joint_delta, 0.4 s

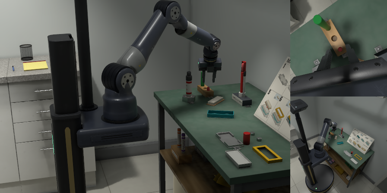R joints -27 54 63 20 52 -60, 580 332 86, 8 34 -94, 97 -24 -1, 40. Torso joints 529. Base. Camera -242 -1801 758, 21 93 -32, 97 -23 -2

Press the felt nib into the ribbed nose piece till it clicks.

R500503501502496481500
